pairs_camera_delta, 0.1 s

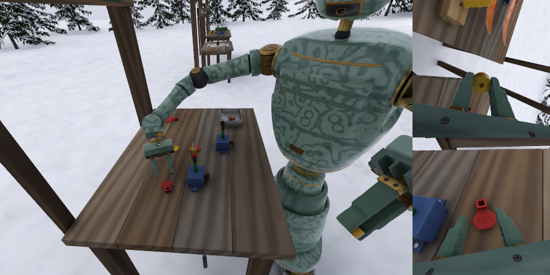R -158 133 701, 29 91 -29, -94 22 -25, 46. L 204 120 255, -68 71 18, -70 -57 -42, 25. Base. Camera 546, -4 -82 -56

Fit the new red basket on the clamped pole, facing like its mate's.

R: position x=+8 y=+23 z=-13 rotation rx=+0.0 ry=+0.0 rz=-0.1 grip=-5 | L: position x=+0 y=+0 z=+0 grip=-25 | base forward=+0 left=+0 turn_left=+0.0
